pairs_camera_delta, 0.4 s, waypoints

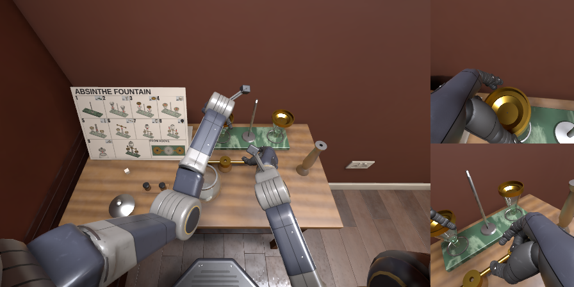R 120 40 690, -45 -2 89, 77 -52 37, 17, tips 15 24 124, 15 69 125, 6 44 74, -10 40 66, -21 39 60. L 29 -106 798, 30 41 86, 50 70 -50, 96, tips 15 11 123, 24 -105 125, 6 -104 126, -10 -41 62, -22 -40 57. Base. Head 0 54. Camera 734, 0 -59 -81

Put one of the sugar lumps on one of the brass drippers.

R: position x=+1 y=+0 z=+1 rotation rx=-0.8 ry=+0.3 rz=+0.1 grip=+1 thumb thumb_x=+0 thumb_y=+0 thumb_z=+0 index index_x=+0 index_y=+0 index_z=+0 middle middle_x=+1 middle_y=+0 middle_z=+0 ring ring_x=+0 ring_y=+0 ring_z=-1 little little_x=+0 little_y=+0 little_z=+0 | L: position x=-2 y=-2 z=-3 thumb thumb_x=+0 thumb_y=+0 thumb_z=+0 index index_x=+1 index_y=-1 index_z=+0 middle middle_x=+0 middle_y=+0 middle_z=+0 ring ring_x=+0 ring_y=+1 ring_z=+4 little little_x=+0 little_y=+0 little_z=+2 | base forward=+0 left=+0 turn_left=+0.0 | head pan=+0.1 tilt=+0.0
